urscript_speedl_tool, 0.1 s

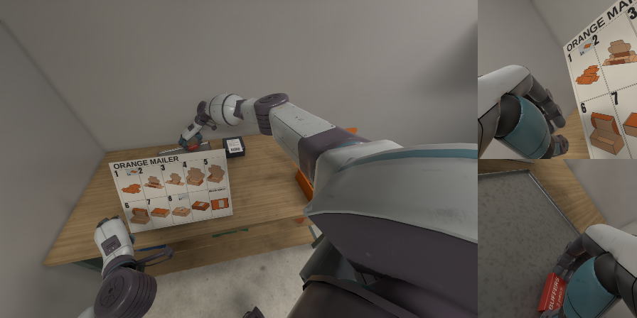R -287 648 769, -11 97 21, -88 0 -48, 55, tips 22 19 153, 30 96 155, 6 94 154. L -384 542 207, -45 79 41, 58 61 -54, 13, tips 21 -42 153, 30 -75 154, 6 -75 154. Base. Head -42 45. Camera 1523, 0 71 71, 100 0 0

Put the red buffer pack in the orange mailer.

speedl(in_tool([0.009, -0.038, -0.181, 0.00, 0.00, 0.00]), a=5) # right
rq_move(169) # right
set_thumb([0.000, 0.000, 0.000]) # right
set_index([-0.007, -0.015, -0.007]) # right
set_middle([0.000, 0.000, 0.000]) # right
speedl(in_tool([0.000, 0.000, 0.000, 0.00, 0.00, 0.00]), a=5) # left
rq_move(228) # left
set_thumb([0.000, 0.000, 0.000]) # left
set_index([0.000, 0.000, 0.000]) # left
set_middle([0.000, 0.000, 0.000]) # left
set_base([0.000, 0.000, 0.00])
set_head([0.00, 0.00])
